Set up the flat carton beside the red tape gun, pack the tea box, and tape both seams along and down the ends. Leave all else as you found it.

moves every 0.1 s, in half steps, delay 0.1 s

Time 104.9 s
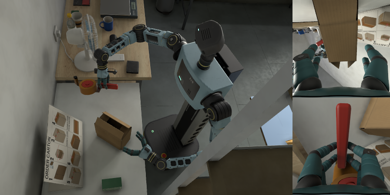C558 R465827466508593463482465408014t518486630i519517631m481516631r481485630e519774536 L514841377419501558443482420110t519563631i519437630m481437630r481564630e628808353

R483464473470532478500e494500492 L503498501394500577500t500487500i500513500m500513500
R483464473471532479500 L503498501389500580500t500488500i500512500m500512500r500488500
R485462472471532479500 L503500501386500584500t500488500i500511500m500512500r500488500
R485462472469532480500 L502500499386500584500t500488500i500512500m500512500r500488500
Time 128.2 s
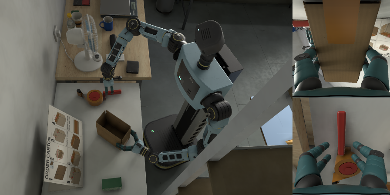C558 R471849476499600499522499402055t518464631i519535631m481535631r481465631e509754529 L502848386415500553447499415105t519560631i519439631m481439631r481561631e617813361

hold
hold
hold
hold
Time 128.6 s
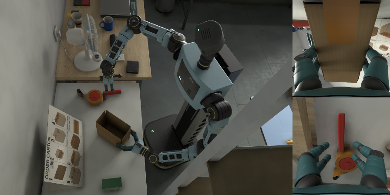C558 R471845476500600499522499402055t518464631i519535631m481535631r481465631e510752530 L502848386415500553447500415105t519560631i519439631m481439631r481561631e617813361

R500484479493500499500t500488500i500512500m500512500r500488500
R499468455485500501500t500476500i500524500m500524500r500476500
R496448425471500502500t500470498i500534497m500534497r500466497
R495434403463500504500t500469492i500533492m500533492r500467492
R493424390456500503500i500523492m500523492r500477492
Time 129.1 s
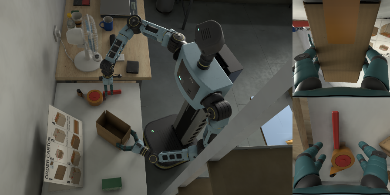C558 R470841470500600493522493403096t518443631i519555632m481555632r481445632e510751530 L502848386415500553447499415105t519560631i519439631m481439631r481561631e617813361

R494420383454500504500
R493420381452500503500
R493420381452500503500e489496483
R493420381452500503500e489496479
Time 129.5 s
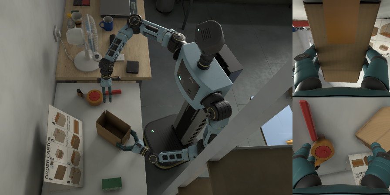C558 R469829451498595469522470407112t518423624i519577624m481577624r481423624e509751529 L502848386415500553447500415105t519560631i519439631m481439631r481561631e617813361

R493418381452502503500
R491418382450502504500
R489418386450504504500
R486420389448508505500
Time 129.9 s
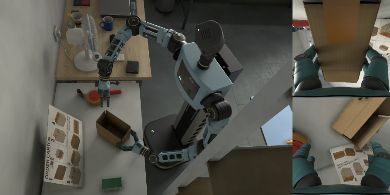C558 R467816431496584446522448418112t518422624i519578624m481578624r481422624e507750525 L502848386415500553447500415105t519560631i519439631m481439631r481561631e617813361

R484422395448510505500
R481426401449514502500
R480428408449516502500
R477430415451518501500
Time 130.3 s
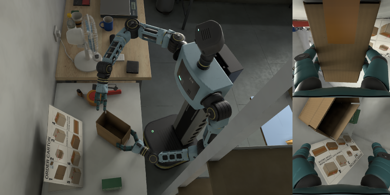C558 R464803414492566425520428434112t518422624i519578624m481578624r481422624e506752520 L502848386415500553447500415105t519560631i519439631m481439631r481561631e617813361

R476434422451520501500
R473436428451520501500
R472438431453522500500
R470440436453524498500
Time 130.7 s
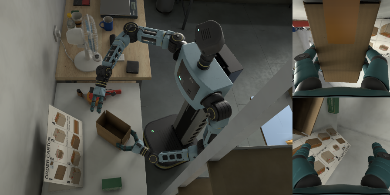C558 R460792400483544412515413454112t518422624i519578624m481578624r481422624e504756516 L502848386415500553447500415105t519560631i519439631m481439631r481561631e617813361

R469440442455526497500
R467444452456530494500
R466446457458532493500
R462450468461534491500
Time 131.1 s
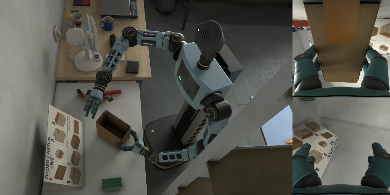C558 R454781390472522407508404475112t518422624i519578624m481578624r481422624e503758509 L502848386415500553447500415105t519560631i519439631m481439631r481561631e617813361

R458452477464534488500
R455456488467536486500
R452460496470538482500
R452464503472540481500
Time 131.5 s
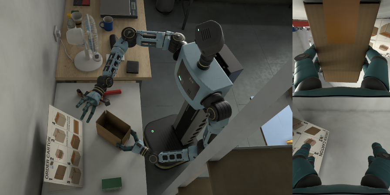C558 R448773385456505410499400495112t518422624i519578624m481578624r481422624e502752503 L502848386415500553447500415105t519560631i519439631m481439631r481561631e617813361

R452468508474540477500
R455474508478540476500
R460482510479538473500
R465494512482538471500
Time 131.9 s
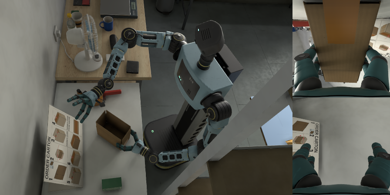C558 R439767386438499421487401512112t518422624i519578624m481578624r481422624e502748497 L502848386415500553447500415105t519560631i519439631m481439631r481561631e617813361

R471504513485538467500e504480469
R475516516490536464500e504478469
R482526517493534461500e504480469
R487538518494530460500e504484473
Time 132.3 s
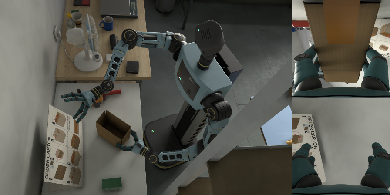C558 R433767388424504435474407524112t518422624i519578624m481578624r481422624e502745493 L502848386415500553447500415105t519560631i519439631m481439631r481561631e617813361

R493546520497528456500
R497552520499526455500
R501554520500524454500
R508556519502522453500
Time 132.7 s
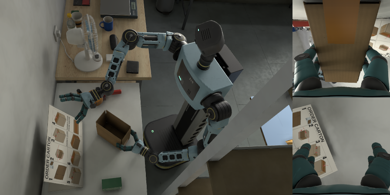C558 R431775391417521448458415532112t518422624i519578624m481578624r481422624e502743489 L502848386415500553447500415105t519560631i519439631m481439631r481561631e617813361

R514556517502520453500
R522556515504516452500
R530556513506514452500
R538556511505510450500e502496492 Lt500487503i500523504m500517504r500485504
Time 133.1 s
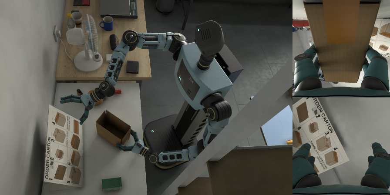C558 R433785394420543458441428537112t518422624i519578624m481578624r481422624e503743487 L502848386415500553447500415105t519560631i519439631m481439631r481561631e617813361

R546556509507506449500e502498490
R555554505507502449500e502502495
R561554504507498449500e500508496
R566552501508496451500
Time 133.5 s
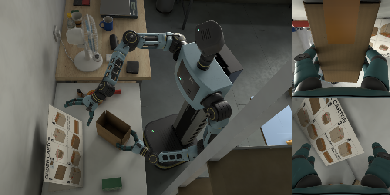C558 R439794396433565463425445538112t518422624i519578624m481578624r481422624e503743486 L502848386415500553447500415105t519560631i519439631m481438631r481561631e617813361

R570554499508494451500
R572554500507494449500
R572554500507494449500
R571554501507492449500
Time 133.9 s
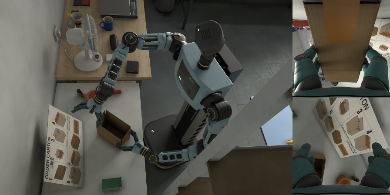C558 R451804395455582464412467535112t518422624i519578624m481578624r481422624e503745486 L502848386415500553447500415105t519560631i519439631m481438631r481561631e617813361

R570554499508492451500
R562548501506494456500
R550536500506496465500
R532522501504498478500
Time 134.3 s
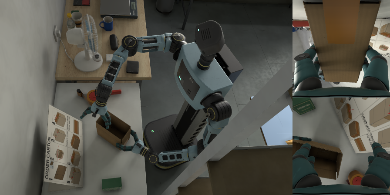C558 R462813395480592466405491530112t518422624i519578624m481578624r481422624e503750484 L502848386415500553447500415105t519560631i519439631m481438631r481561631e617813361

hold
hold
hold
hold
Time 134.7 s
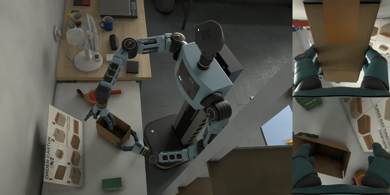C558 R466816395490594468404500529112t518422624i519578624m481578624r481422624e503753482 L502848386415500553447500415105t519560631i519439631m481438631r481561631e617813361

L501500502
L500500504 B501500502
L500500509500502500500 B501500504
L499500514 B502501506
L499500519500504500500 B503501508
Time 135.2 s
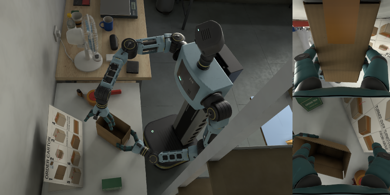C558 R466816394490594468404500529112t518422624i519578624m481578624r481422624e503753482 L502848386415500553447500415105t519560631i519439631m481438631r481561631e617813361

L499500523500506500500 B504501510
L499500528500506500500 B504501512
L497500533500506500500 B505502513
L498500538500508500500 B506502515
